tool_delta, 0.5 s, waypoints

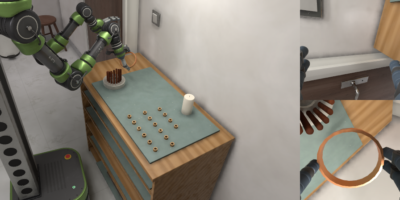R -83 789 1343, 34 77 53, -13 -52 84, 99, tips 0 -58 145, 12 58 146, -12 58 146. L -188 700 1554, 77 38 52, -31 93 -22, 126, tips 0 75 145, 12 -74 147, -12 -74 147. Base. Camera 1825, 4 63 78, 100 -6 0

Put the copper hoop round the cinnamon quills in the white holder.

R511499494518515455485t500512501i500489501m500490501 L500500500 B500500500
